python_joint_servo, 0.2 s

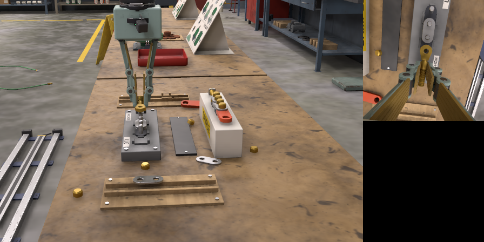R joints -11 41 106 0 34 101, 770 148 939, 0 0 -100, -100 0 0, 15. Torso joints 150. Camera 784 -1058 1303, 8 94 -34, 100 -8 0
arm.servo_j([-0.197, 0.707, 1.845, 0.003, 0.591, 1.764])
arm.gripper.move(0.015)
torso.move(0.150)

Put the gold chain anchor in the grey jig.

arm.servo_j([-0.201, 0.710, 1.845, -0.013, 0.589, 1.781])
arm.gripper.move(0.007)
